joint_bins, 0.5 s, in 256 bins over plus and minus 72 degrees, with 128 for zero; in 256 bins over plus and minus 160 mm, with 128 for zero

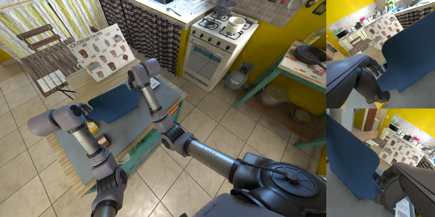R joints 44 -15 84 2 -94 -8, 650 -102 202, -4 13 -99, 95 32 0, 22, tips 15 27 124, 22 65 125, 5 63 125, -12 63 122, -32 64 109. L joints 37 -9 95 -1 -95 5, 627 181 190, 0 -17 -99, -100 1 0, 51, tips 15 -14 124, 23 -79 125, 5 -80 126, -14 -79 121, -35 -82 110. Torso joints 491. Base. Camera 215 -33 725, 41 -24 -88, -51 -86 0

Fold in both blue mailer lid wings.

126 128 128 128 130 127 20 128 132 128 128 123 128 128 122 128 129 121 128 129 123 128 128 128 128 128 128 128 90 128 123 128 127 134 128 128 136 128 129 134 128 130 136 128 128 128 128 128
